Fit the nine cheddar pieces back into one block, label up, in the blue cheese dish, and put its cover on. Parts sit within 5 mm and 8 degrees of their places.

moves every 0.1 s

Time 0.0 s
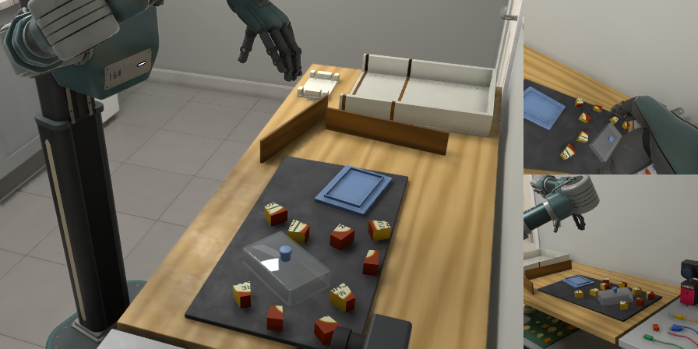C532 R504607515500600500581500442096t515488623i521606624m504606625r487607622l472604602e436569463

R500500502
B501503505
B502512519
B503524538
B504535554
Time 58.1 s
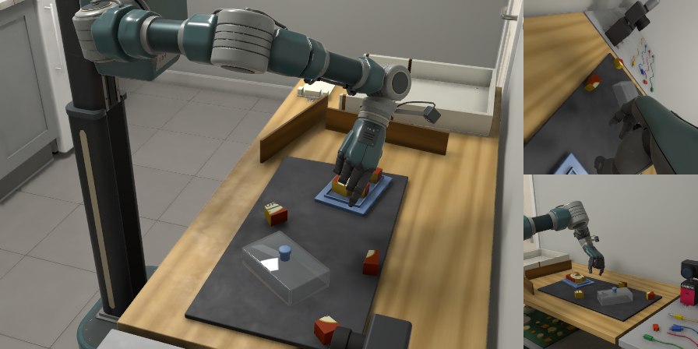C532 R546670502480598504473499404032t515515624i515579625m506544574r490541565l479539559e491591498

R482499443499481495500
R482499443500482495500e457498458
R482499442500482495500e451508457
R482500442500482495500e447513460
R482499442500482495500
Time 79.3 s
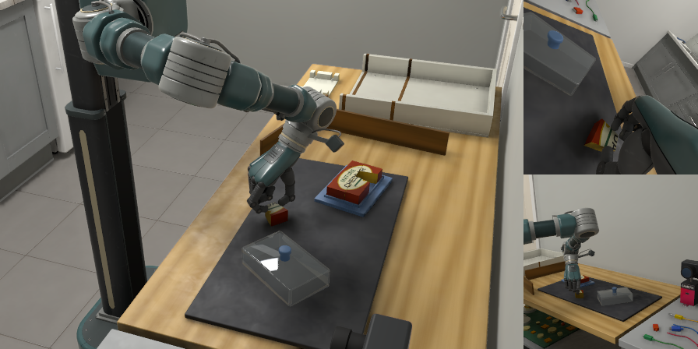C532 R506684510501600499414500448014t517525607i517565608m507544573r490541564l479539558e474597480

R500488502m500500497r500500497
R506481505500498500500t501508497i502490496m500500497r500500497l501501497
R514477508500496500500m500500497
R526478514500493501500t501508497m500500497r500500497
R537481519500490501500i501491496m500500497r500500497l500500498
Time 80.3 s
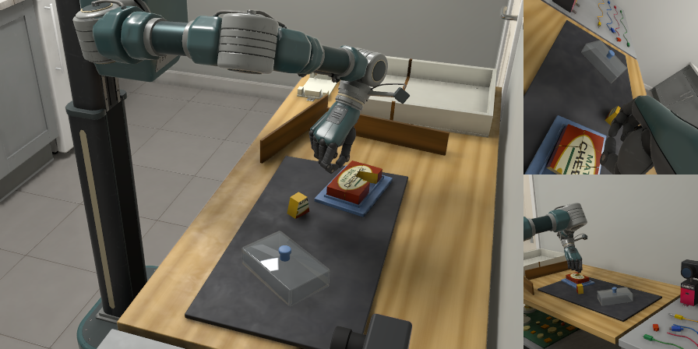C532 R541671528499600500435499424000t518536605i519554606m507543569r490540562l479539556e494594503

R511500507t500502502
Rt500504501i500497500r500500502
Rt500505500
Rt500505500
Rt500500499
Rt500500499
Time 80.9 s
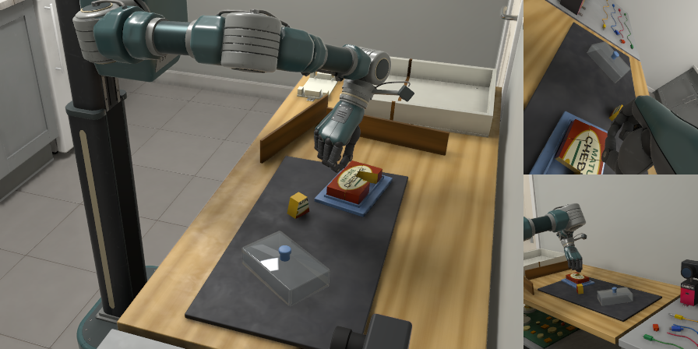C532 R542671528499600500436500423000t518540607i519552608m507544574r490540566l479539560e496595506

Rt500495504i498505507
Rt500480516i496524517
Rt498461518i496544516
Rt497460512i498542508
Rt500471503i501530499
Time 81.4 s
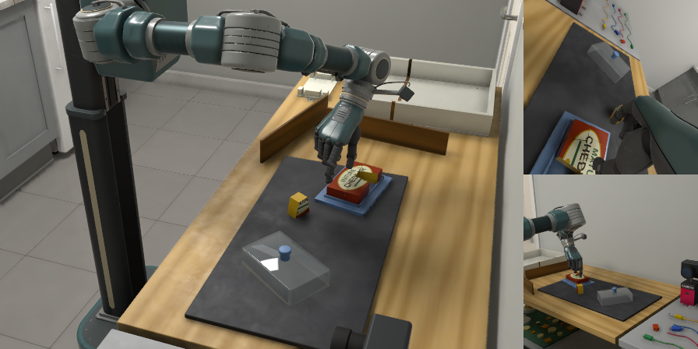C532 R542671528500600500436500423048t516505625i514593627m507544574r490540566l479539560e496595506

Rt500485498i501513497
Rt500491498
hold
Rt499497499
hold
R499499501500500501500t500504501i500496501
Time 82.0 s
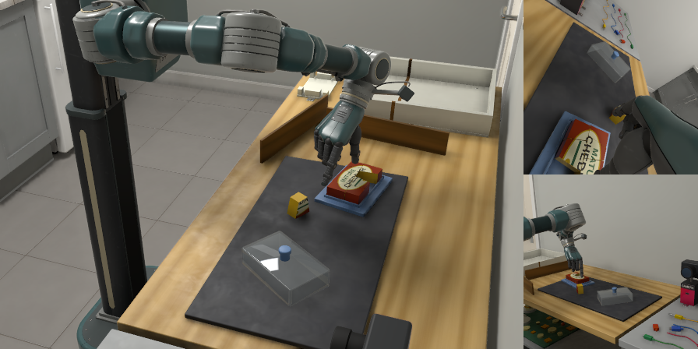C532 R542671528500600500436500423071t515488623i515603625m507544574r490540566l479539560e496595506

R497498499502501502500t500509502i500490501
R494497497504502504500t500514501i500489500e498495498
R491498493506503507500t500514500e497493497
R488498491509503510500t500511500i500492499
R484500488512505513500t500511500i500489500
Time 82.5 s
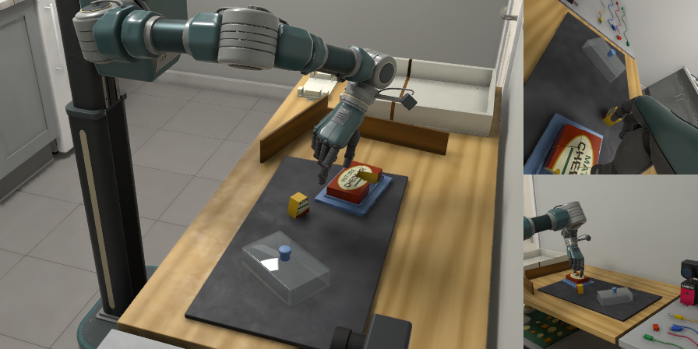C532 R539670526490599509434500425047t515504624i516589625m507544574r490540566l479539560e494593504

R481501484515506516500t500504500i500497500e492510486
R478501482517507518500t500508500i500494500m500500499r500500499l500500499e492506488
R476501481518507518500t500502500m499500500r500500501l500501500e492510487
R478502483517506516500t500504500r500500501l501500500e493515488
R481503486515505513500t499500500m500500501r500500501e494510492
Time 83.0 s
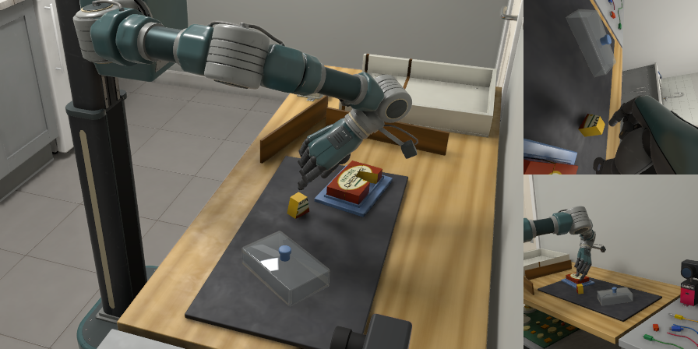C532 R527671517464584540425500433034t515513624i516580625m506544574r490540566l479539560e490598496

R485502489512505510500t500506500i500493500m500500499r500500499l500500499e499503498
R488502492509504508500t500502500i500499500m500500501r500500499l499500500e501499502
R492503495506502505500t500501500l499500500e502500503
R495503498504501503500m500500501l500500501e503503503
R497502500l501500500
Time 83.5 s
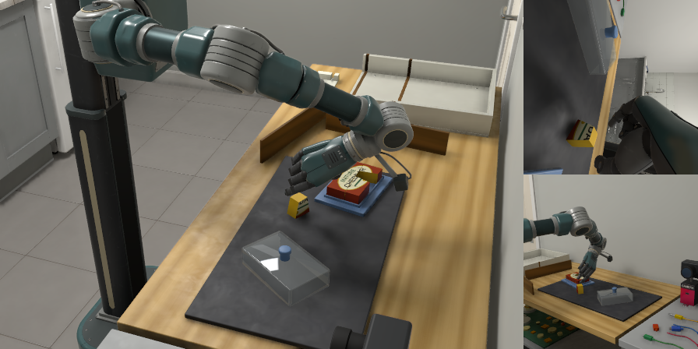C532 R521672513457571555421501438031t515515624i516578625m506544575r490540566l478539560e489598495

hold
hold
R500505502
R500512502
R500520501500499501500
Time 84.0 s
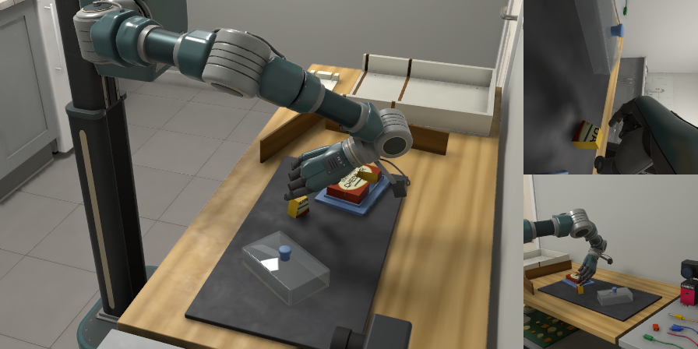C532 R521676513456571556421500438031t515515624i516578625m506544575r490540566l479539559e490600496

R499522501
R499518502
R499511502
hold
hold
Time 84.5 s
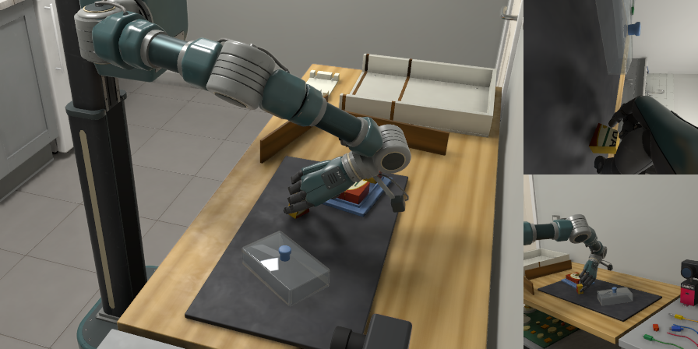C532 R521683514455570555422500438031t515515624i516578625m506544575r490540566l479539559e492606498

R500499501
R500499501499500500500
Rt500503500i499497500
R499500501t500505500i499495500
Rt500505500i500495500
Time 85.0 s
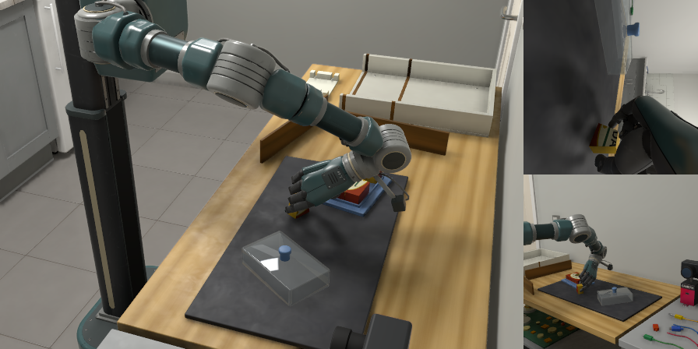C532 R521683513455571555422499438027t515518625i515575625m506544574r490540566l479539559e492606498

Rt500505500i500495500
Rt500504500i500495500
Rt500504500i500495500
Rt500504500i500495500
Rt500505500i500495500
R499499501t500505500i500495500
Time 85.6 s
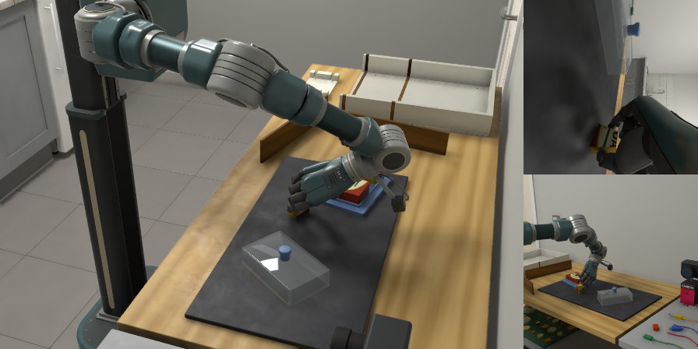C532 R521683513455571555422499438018t515523625i515569626m506544574r490540566l479539559e492606498

R499494501t501506499i501494499m500500499
R499489501499500499500t501511497i502488497m500500497r500500497l500500498
R498485502495500495500t501516495i502483494l501500497
R498485503490500492500t501516495m500500497r500500497
R497487504484500488500t501519495i502482495m500500497r500500497l501501497
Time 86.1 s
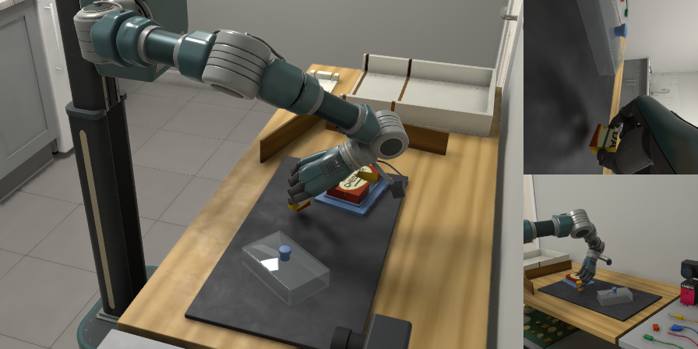C532 R521678513460577549422500437015t515525624i515566625m506544571r490540563l479539557e489599495

R497492505480500485500m500500497r500500497e492468496
R496496506476500482500t501520495i503482495m500500497l500500498e491472496
R495498506474500480500i503481494m500500497r500501497l500500498e491480495
R495499507473500478500m500500497l500500498e493489495
R495500507472500478500m500500497r500501497l500501498e499493501
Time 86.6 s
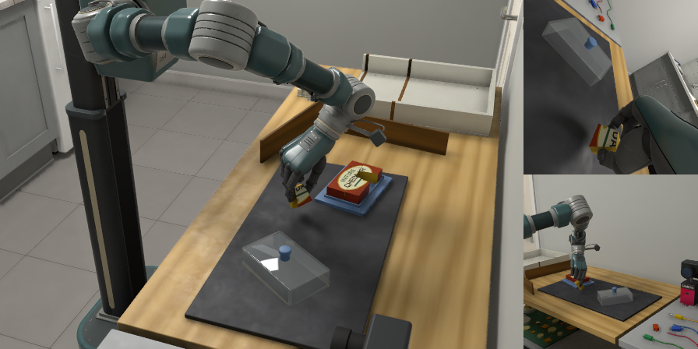C532 R520677514491599510422499438015t515526624i515567625m506544567r490541559l479540553e485586493

R495501507472500479500e505499506
R496503507472500479500m500501497r500501498l500501498e512501514
R496505507473500479500
R496506506475500480500
R496506505478500483500r499502499l500501500
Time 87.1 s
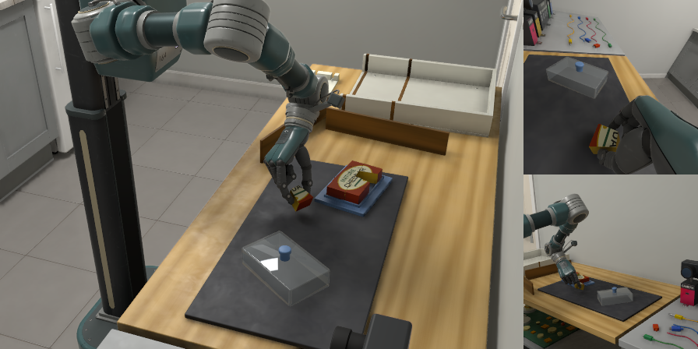C532 R520678515525590466422498438015t515526624i515567625m506545563r490542556l478541551e492586501

R496507504481501486500e517516522
R497510503486501489500e512523513
R498512502491500493500e507524505
R499509501495500496500e503518501
R499505501e500513497
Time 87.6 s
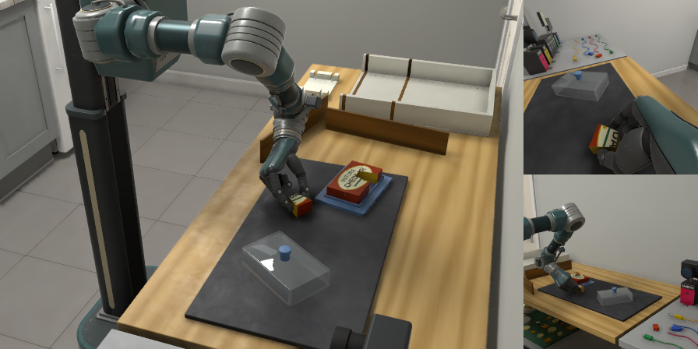C532 R519683516542571444421498438015t515526624i515567625m506545563r490543556l478542551e497596508

R499502501
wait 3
Rt501515496i502485496
R499500501t500505499i501495499
Rt500499500i500501500
Rt500499500i500501500
